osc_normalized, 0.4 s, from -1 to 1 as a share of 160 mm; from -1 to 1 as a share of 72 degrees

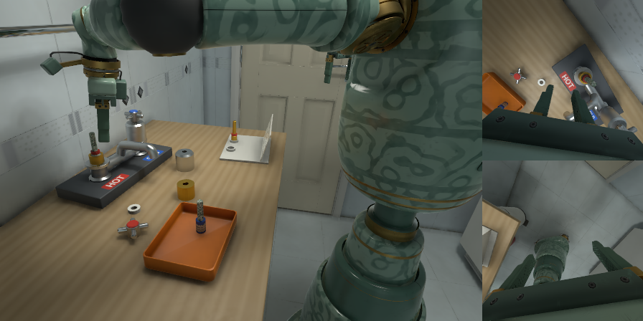R 414 -232 203, 0 0 -100, 0 -100 0, 110. L 377 589 168, 3 13 -99, 98 -21 0, 36. Base. Camera -266 698 409, 72 -53 -45, -58 -81 3

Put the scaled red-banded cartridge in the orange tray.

[0.000, 0.000, 0.000, 0.000, 0.000, 0.000, -1.00, 0.315, 0.084, 0.035, 0.000, -0.001, -0.073, 0.35, 0.000, 0.000, 0.000]
